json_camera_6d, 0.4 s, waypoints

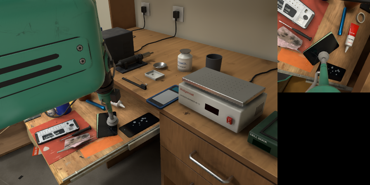R -97 107 835, 8 71 70, 35 -68 64, 40. Camera 527, -7 -86 -50
{"arm": {"position": [-0.097, 0.107, 0.835], "rotation": [-0.935, -0.195, 0.298, 0.347, -0.681, 0.645], "gripper": 0.040}}

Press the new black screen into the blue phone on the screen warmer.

{"arm": {"position": [-0.057, 0.088, 0.808], "rotation": [-0.795, -0.433, 0.425, 0.597, -0.684, 0.418], "gripper": 0.040}}
